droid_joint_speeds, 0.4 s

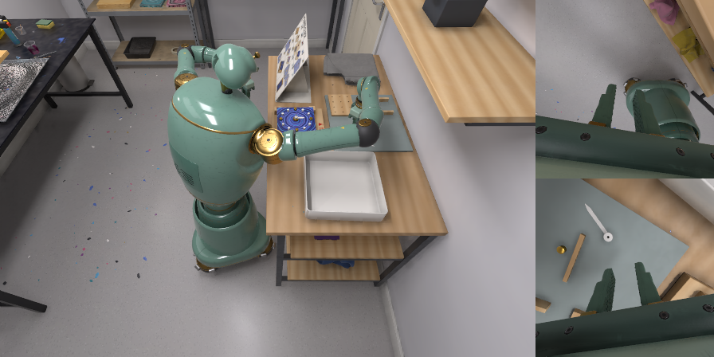R joints 127 51 -113 88 -111 106 95, 575 -340 885, -5 -5 -100, -100 9 4, 29. L joints 97 61 -85 126 120 -109 -92, 444 250 812, -1 0 -100, -21 -98 0, 25. Torso joints 176. Base. Camera -363 -697 1797, 41 41 -82, 69 -72 -2

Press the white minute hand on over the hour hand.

[-0.14, 0.16, 0.02, -0.23, 0.05, -0.24, -0.48, 0.74, 0.00, 0.00, 0.00, 0.00, 0.00, 0.00, 0.00, 0.77, 0.000, 0.000, 0.000, 0.000]
